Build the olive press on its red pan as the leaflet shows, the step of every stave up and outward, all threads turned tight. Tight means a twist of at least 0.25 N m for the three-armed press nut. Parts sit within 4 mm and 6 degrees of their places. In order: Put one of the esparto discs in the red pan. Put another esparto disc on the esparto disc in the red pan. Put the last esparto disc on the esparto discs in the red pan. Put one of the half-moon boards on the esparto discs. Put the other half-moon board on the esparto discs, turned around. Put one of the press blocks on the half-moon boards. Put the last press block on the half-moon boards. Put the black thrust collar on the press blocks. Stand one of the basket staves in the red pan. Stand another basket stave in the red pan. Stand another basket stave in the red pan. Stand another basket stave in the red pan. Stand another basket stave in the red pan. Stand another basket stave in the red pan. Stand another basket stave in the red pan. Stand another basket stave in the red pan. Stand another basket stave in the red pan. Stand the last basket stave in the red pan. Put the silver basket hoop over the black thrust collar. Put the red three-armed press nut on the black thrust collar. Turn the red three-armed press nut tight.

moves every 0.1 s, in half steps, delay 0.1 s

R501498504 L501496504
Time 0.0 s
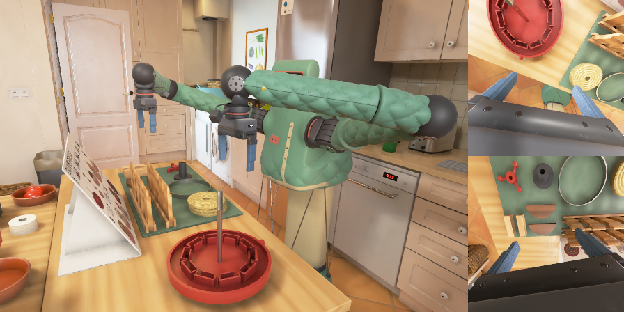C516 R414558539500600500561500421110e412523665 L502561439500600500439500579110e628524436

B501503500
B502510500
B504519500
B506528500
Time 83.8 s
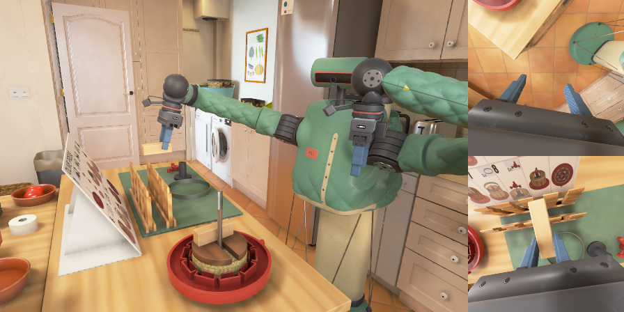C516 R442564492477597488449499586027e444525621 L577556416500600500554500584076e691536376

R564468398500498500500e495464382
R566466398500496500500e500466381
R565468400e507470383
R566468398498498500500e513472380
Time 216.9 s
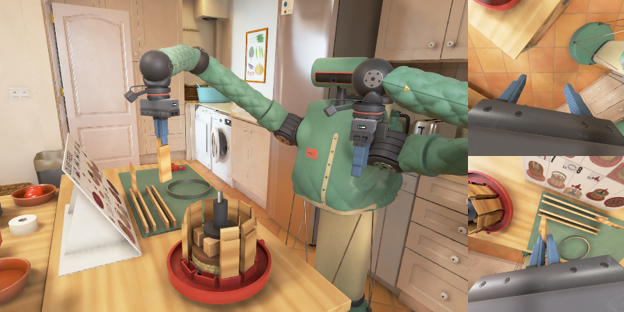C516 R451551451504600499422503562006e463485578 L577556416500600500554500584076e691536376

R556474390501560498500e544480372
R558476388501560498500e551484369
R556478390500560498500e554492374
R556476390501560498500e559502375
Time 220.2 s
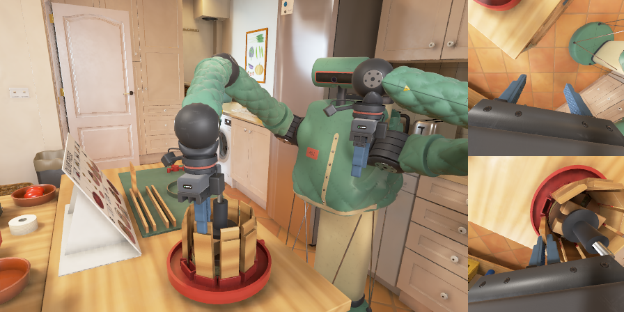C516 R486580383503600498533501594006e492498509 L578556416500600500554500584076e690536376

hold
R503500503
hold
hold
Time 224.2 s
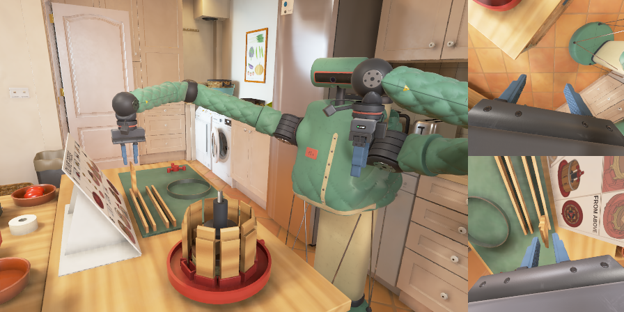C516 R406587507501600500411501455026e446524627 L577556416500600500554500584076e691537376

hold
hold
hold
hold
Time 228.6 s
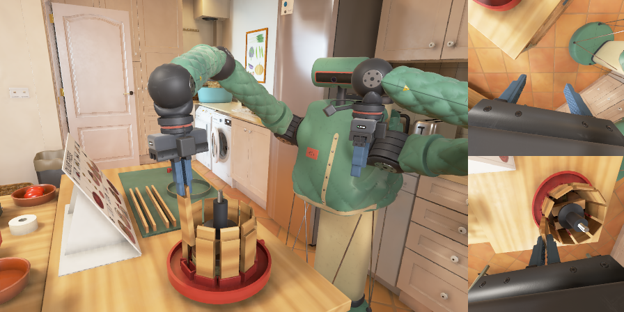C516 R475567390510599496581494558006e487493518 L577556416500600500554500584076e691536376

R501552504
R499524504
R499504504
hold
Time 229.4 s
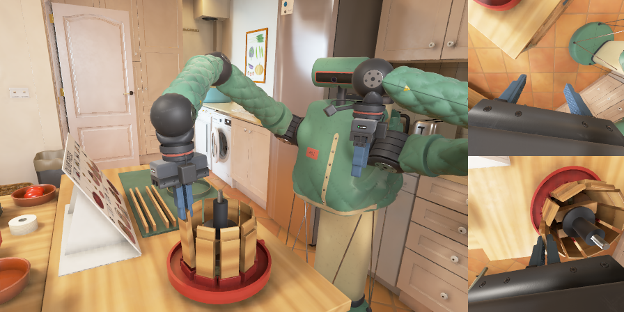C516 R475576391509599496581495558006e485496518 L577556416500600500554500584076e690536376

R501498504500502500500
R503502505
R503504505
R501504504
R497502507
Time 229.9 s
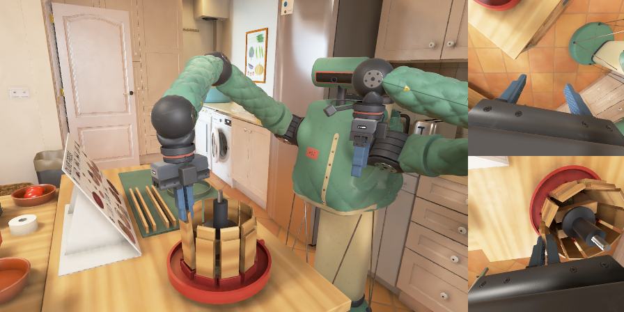C516 R475577391509599496582494557006e485496518 L577556416500600500554500584076e690536376

R496500509
R497500507
R503504503501500504500
R508510500504500509500
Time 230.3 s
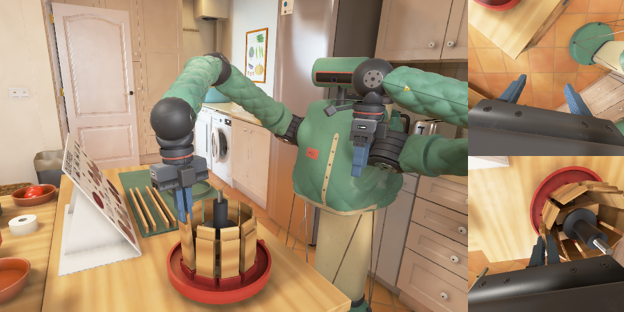C516 R475578391509599496582495557006e485496518 L577556416500600500554500584076e690536376

R512514497507500511500
R512516497507500511500
R510516498504500509500
R506508501501500506500
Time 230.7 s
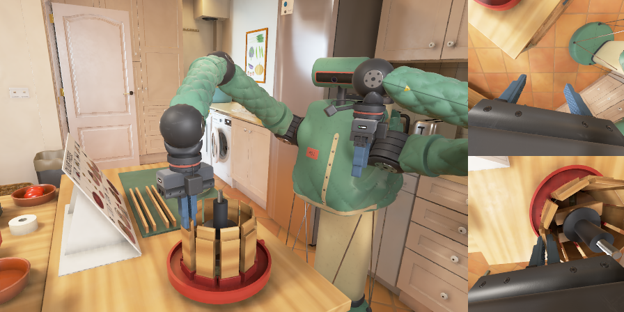C516 R477582390501600500582499557006e489496514 L578556416500600500554500584076e690536376

hold
hold
hold
R501498504500500500512 L500498502500500500496
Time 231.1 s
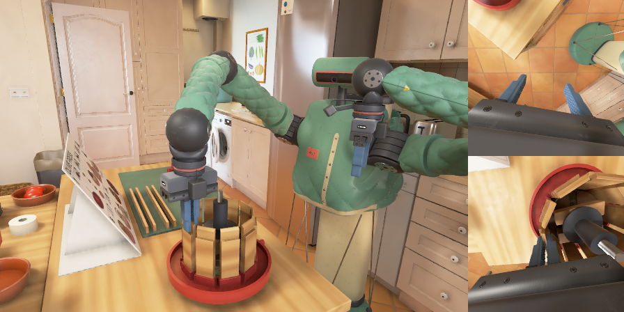C516 R477582390500600500582500557006e490495514 L577556416500600500554500584076e690536376

hold
L501496504
R501492504
R501474504
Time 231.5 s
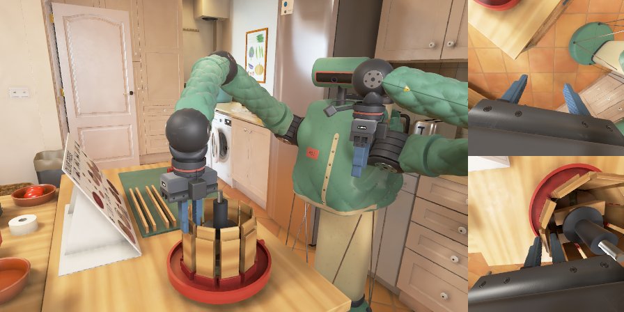C516 R477583390500600500582500557018e490495514 L577556416500600500554500584072e690536376

R501452504
R501428506500498500500 L497498507
R499412513500492500500e516488496 L491502514
R491422533500474500500 L474510529
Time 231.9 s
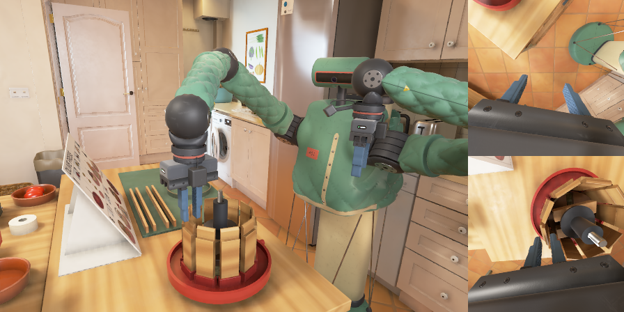C516 R478571390500600500581500558018e492490516 L577557417500600500554500584072e689535375

R483446558500454500500 L455520546
R473484585500432498500 L435530563e424476483
R467514604500414498500 L423538576500500502500e407468487
R466532617500402498500 L417540581e394468488
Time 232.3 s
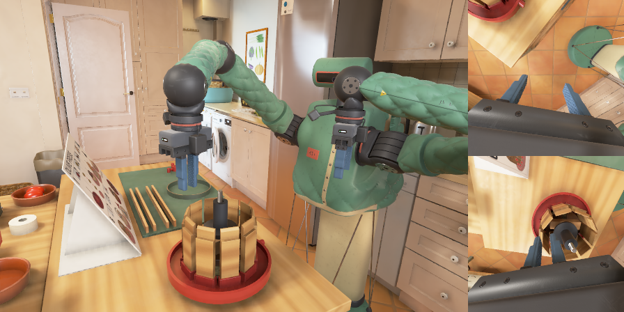C516 R473563405500600500550500586018e481486534 L565563427500600500554500584072e672528373

R469536618498398499500 L417540583e383472491
R469536618498398499500 L417542583502500501500e377478494
R470536618500398500500 L419542581e375482501
R471536620500398500500 L419542581501500504500e368486509
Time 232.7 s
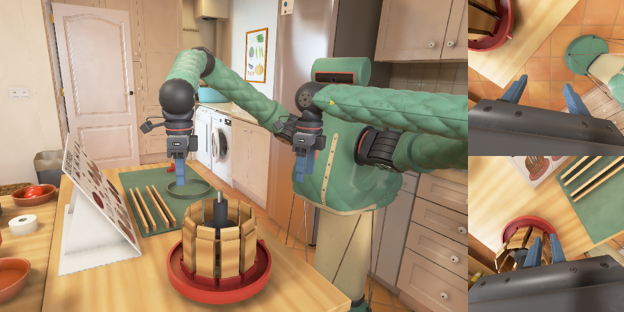C516 R465572430501600499475501597018e463493559 L547573445500600501554500584072e645521372

R467536621498398500500 L415542584e367492511
R467536619498398499500 L415542584e363496520
R467538621498396499500 L416542586502500501500e364500526
R467538621498396500500 L415542584e366506534
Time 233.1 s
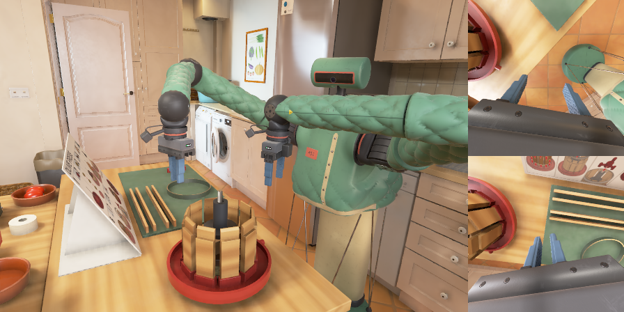C516 R458580456502600499413503550018e451505586 L528583463499600501554500584072e615518377

R467538619498398500500 L417542581501500504500e371512539
R468536617498400500500e475566604 L418542579e375516544
R470536614498402500500e483562601 L420540579e380518547
R471534612498400500500e489564601 L420540577e384522550
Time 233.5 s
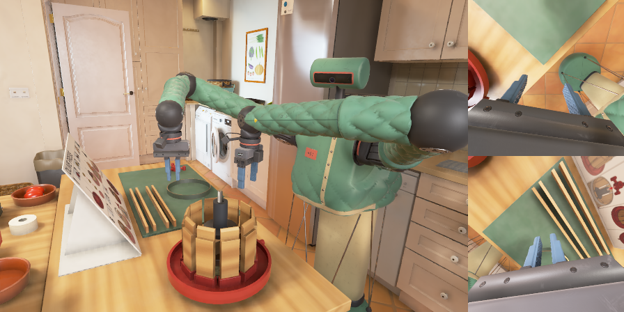C516 R450589482503600498403502475018e445518612 L509593481498600501554500584072e587519387

R471536612498402500500e497564601 L421540576503498503500e392526554
R472536607498406500500e504562596 L424538571e400530555
R472532605496404501500e510560596 L424536571e401532560
R474532605496406501500e516556593 L433532563e417530557
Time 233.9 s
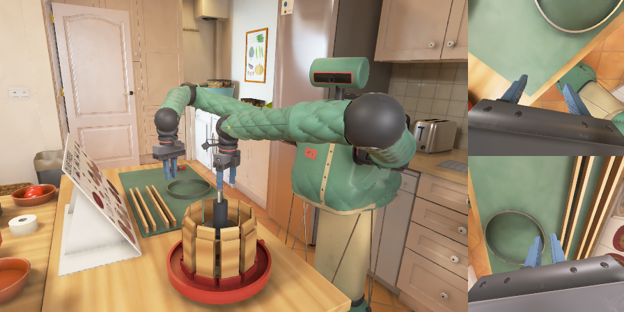C516 R442598507504600498445500416018e447531637 L491602498497600502553500585072e565523400

R472534607497406503500e522556591 L445526552e431528549
R475528594497414503500e523548579 L461518536501500504500e453524534
R480524581499426502500e522542565 L476510522
R486518563499442502500e519530547 L490504509
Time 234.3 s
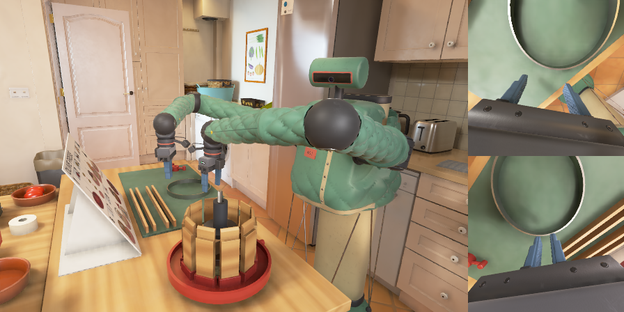C516 R436605529504600497511496401018e453542657 L479608508496600502553500585072e555526408

R492510537500466500500e510518524
R496504519500484500500 L502498500
R499500506500494500500
hold
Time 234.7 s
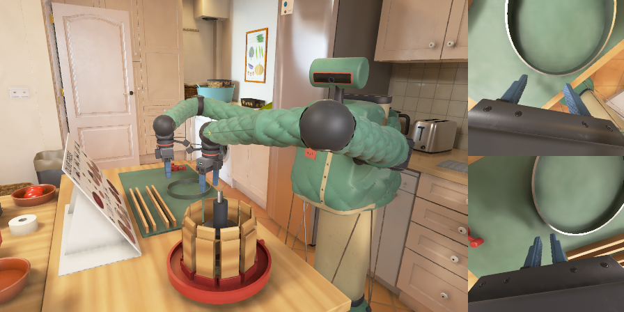C516 R434608537504600497533496406018e455545662 L478609509496600503553500585072e554526408

hold
hold
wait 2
R503496497 L502496500
R505496497
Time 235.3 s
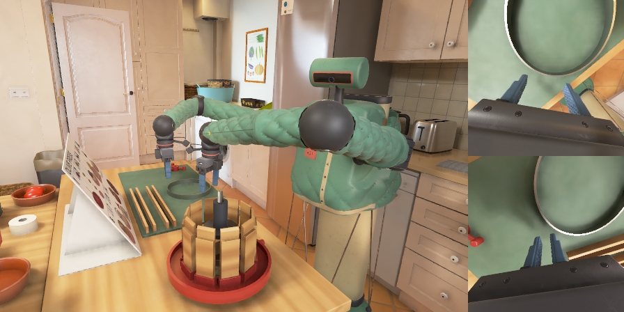C516 R433608537505600497533496406018e455544662 L478608509496600503553500585072e554526408

hold
hold
R502496500500500500482
hold
hold
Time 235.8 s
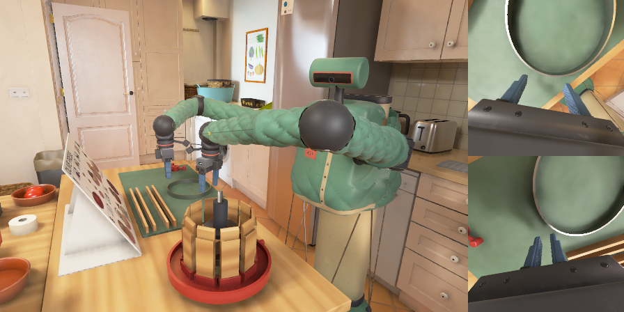C516 R434608537505600497533496406012e455544662 L478608509496600503553500585072e554526408

hold
hold
hold
R504502499 L502502501
R504508499500498502500 L502508501
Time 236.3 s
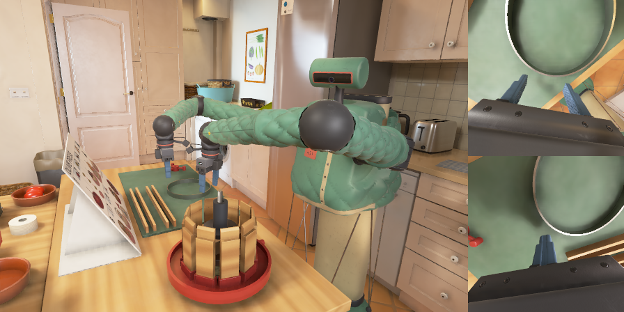C516 R434609536505600497533496406000e455544662 L478609509496600503553500585072e554527408

R506520499 L502520501
R506528499500500500500 L500528502
R507524496 L499524502
R509514496 L497514503
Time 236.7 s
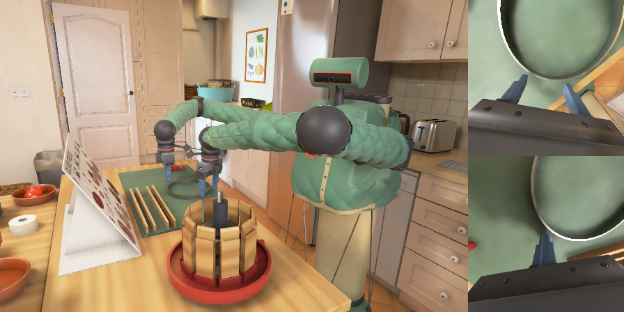C516 R434614536504600497534496406000e454546661 L478614510496600503553500585072e552530409

R511504495 L495504505
R513498493 L493498506
R513496493 L495496505
L497498503
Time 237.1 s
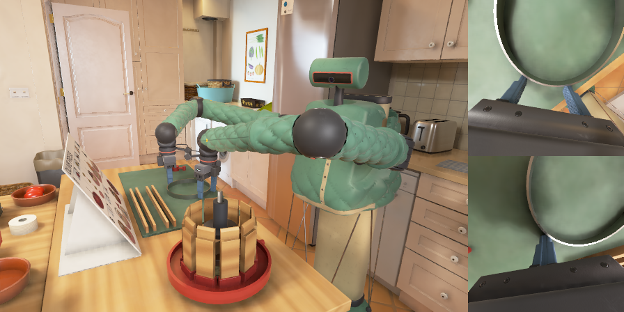C516 R436615535504600497534496406000e454546661 L476615511496600502553500585072e551531410

R509496496
hold
hold
R509490494 L498490500
R511480487 L499480496e501500498
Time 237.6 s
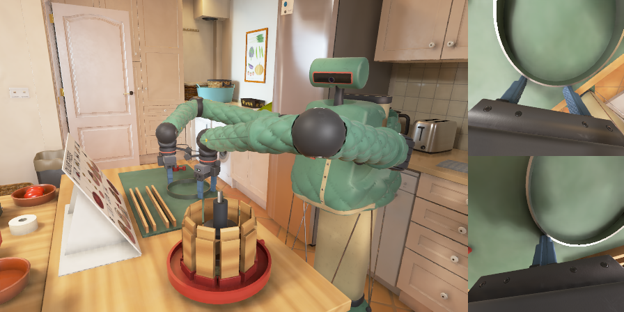C516 R436615535504600498534497406000e454546660 L476615510497600502553500585072e551531410

R516460472 L503460479e516488488
R521440452e481468453 L511440458e533478476
R530422429e476456432 L518422436e552478459
R535412412e472450416 L522412421e566478449
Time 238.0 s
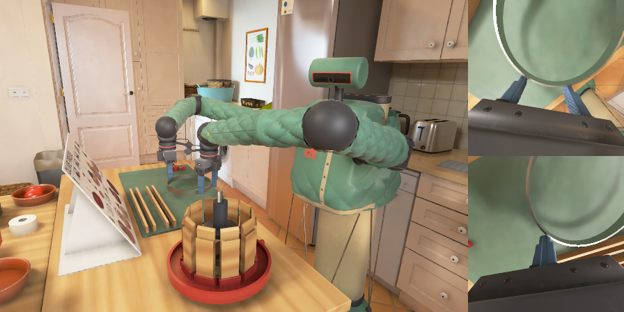C516 R438604526503600498534497406000e451539652 L479604501497600502553500585072e559525404

R536408401e473448404 L526408410e574476448
R536412401e476450401 L525410408e575480451
R536410399e480450398 L525408406e578482455
R536410401e486450397 L525410408e575486460
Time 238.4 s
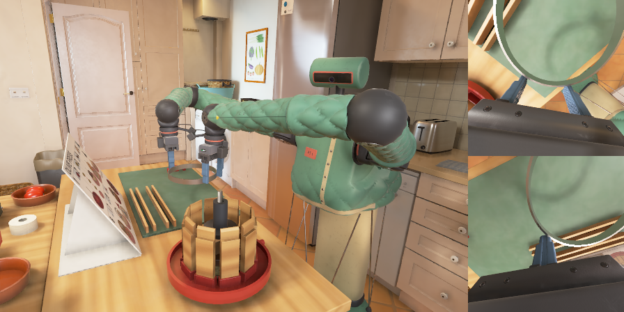C516 R445585505503600498534497406000e447527632 L485585480497600502553500585072e578518393

R536410401e492450395 L526410410e573488462
R538410399e495452392 L525408408e572488466
R539408396e500454389 L527408405e569490471
R538410399e505456390 L527410405e564494475
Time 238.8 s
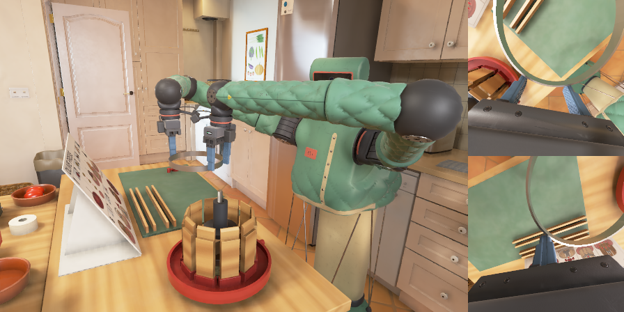C516 R451566484503600498534497406000e447515611 L491567459497600502553500585072e596513385

R538410401e509458389 L525410408e560494477
R538410401e514460388 L525410408e557494482
R538410401e520462386 L525410408e552496486
R538410401e526464385 L525410408e546496487
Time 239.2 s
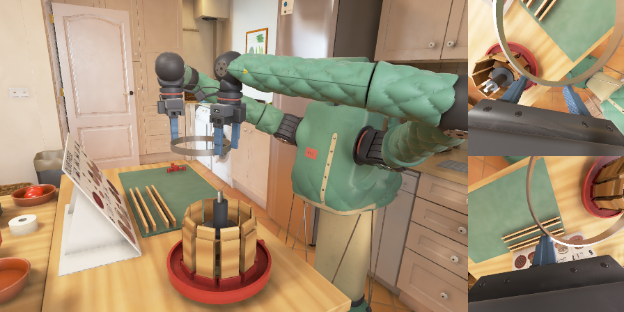C516 R457548463503600499534498406000e451504590 L497548438497600502554500584072e611510381

R538410399e531466382 L527408407e541494490
R538412401e536470383 L526412410e535496494
R538408399e543472379 L525408408e530494495
R539410402e548474380 L526410410e522494499
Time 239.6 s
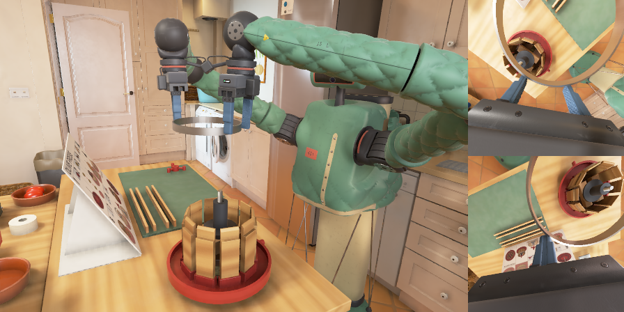C516 R463529441503600499534498406000e460494568 L504529417497600502553500585072e622508380

R537410403e555478376 L526408410e516490500
R536418407e558484379 L523416416e514478509
R533438414 L521436423e517470512
R529470431 L516468439e511488504
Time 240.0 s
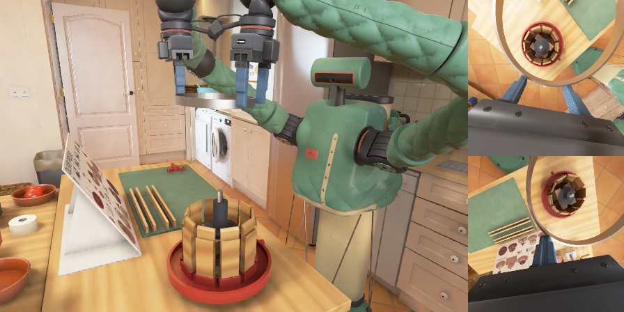C516 R470513421503600499534498406000e472488546 L510513396497600503553500585072e629502382

R521518452 L509516461e505518488
R514564472 L501562479e508540480
R509600486 L497598495e506554474
R507620496 L497618503e508560471
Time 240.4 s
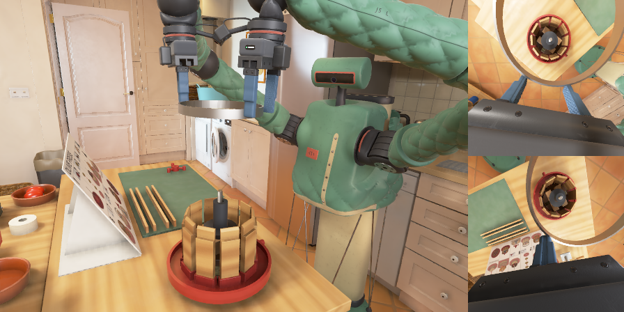C516 R472525414503600498534497406000e471493540 L512525389497600502553500585072e634508378

R510628500 L497628507e508560473
R511630502 L498630509e502562475
R510628500 L498626509e501560477
R510622500 L497620507e497556480
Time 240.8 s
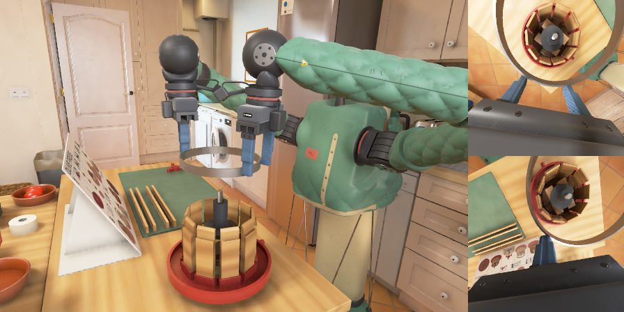C516 R472554413503600498534497406000e463504542 L512554389497600502553500585072e638519373

R508606500 L498604509e491558481
R508584500 L496584509e488556484
R508550500 L496552509
R511524502 L497524507
